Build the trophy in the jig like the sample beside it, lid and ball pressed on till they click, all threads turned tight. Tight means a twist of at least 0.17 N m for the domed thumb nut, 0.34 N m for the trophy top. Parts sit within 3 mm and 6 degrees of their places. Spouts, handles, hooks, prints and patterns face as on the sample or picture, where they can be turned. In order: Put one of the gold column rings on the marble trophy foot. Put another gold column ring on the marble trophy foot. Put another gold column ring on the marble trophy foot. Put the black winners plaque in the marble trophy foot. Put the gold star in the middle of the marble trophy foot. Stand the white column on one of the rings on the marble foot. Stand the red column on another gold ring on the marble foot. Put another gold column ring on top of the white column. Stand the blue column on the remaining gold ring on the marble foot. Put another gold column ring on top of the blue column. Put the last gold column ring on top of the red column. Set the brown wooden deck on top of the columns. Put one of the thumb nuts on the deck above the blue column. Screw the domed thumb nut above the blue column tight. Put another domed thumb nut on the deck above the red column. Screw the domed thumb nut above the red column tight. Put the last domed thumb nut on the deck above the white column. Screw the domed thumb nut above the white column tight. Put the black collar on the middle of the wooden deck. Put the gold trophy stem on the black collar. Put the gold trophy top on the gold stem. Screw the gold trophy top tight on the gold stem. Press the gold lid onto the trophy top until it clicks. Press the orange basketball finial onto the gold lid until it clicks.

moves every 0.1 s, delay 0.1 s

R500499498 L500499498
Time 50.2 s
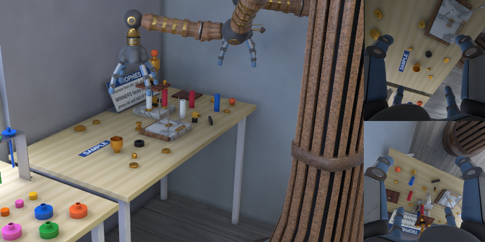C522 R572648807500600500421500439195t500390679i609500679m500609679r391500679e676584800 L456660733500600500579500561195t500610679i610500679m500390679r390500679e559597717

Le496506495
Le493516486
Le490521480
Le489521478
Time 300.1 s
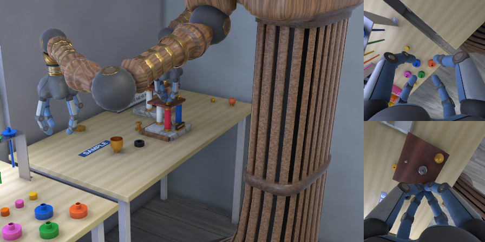C522 R491678747501599516554513417005t500487679i513499680m501511678r487500679e552568810 L407657612500600500563500578069t500545679i544500679m500456679r456500679e466596526

R501504500500549508500
R502504500501549508500t500503498m497504502
R502504500501548508500r501500500
R502504500500549508500i498503499m497505502e506522501
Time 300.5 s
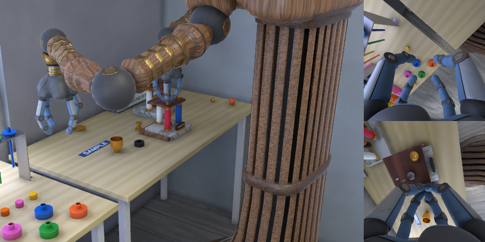C522 R491678747501599516483516403004t500487679i512499679m500511678r486500679e555576811 L407657612500600500563500578069t500545679i544500679m500456679r456500679e466596526

R502504500500550508500
R502504500501550508500i499503499m498505503
R501504500501551508500i500503500m499505503e506527499
R501504500500551508500t500501500m500505503e506525498
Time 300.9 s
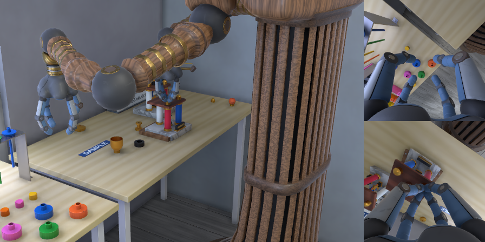C522 R491678747501599516421510440004t500488678i511500678m498511678r485500680e558586812 L407657612500600500563500578069t500545679i544500679m500456679r456500679e466596526

R502504500500548508500e504515499
R502504500501544507500i501502500e501513498
R502504500501544507500i501501501m501505503r503500498e504519498
R502504500500548507500t500499501i501499501m502505503e507526497
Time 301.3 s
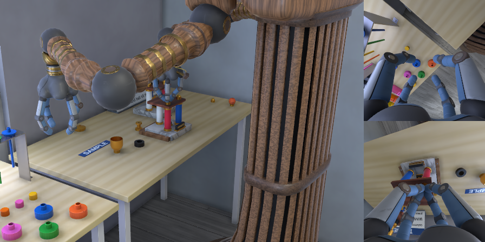C522 R491678747501599516401498513006t500489678i511502678m498515681r485501680e561595811 L407657612500600500563500578069t500545679i544500679m500456679r456500679e466596526

R502503500500550508500m502502501r504499498e507529495
R502503501501550508500t500498501i503498502m502500500
R502503500501551508500i503498502m501498498r504498498e508532493
R502504500501552509500t500498501m500496498
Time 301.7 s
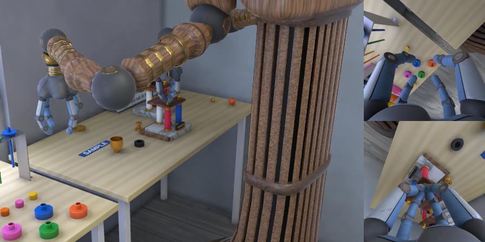C522 R491678747501599516437489577009t500488679i511501678m500517681r487501679e564607809 L407657612500600500563500578069t500545679i544500679m500456679r456500679e466596526

R502503500501553509500t500498501i503498502m500496498e508532490
R502503500500553508500i504498502m500496498r503498498
R501503500501553508500i503498502r503497499e506533487
R502503500501548508500t500500499i503498502m499496498e502514494
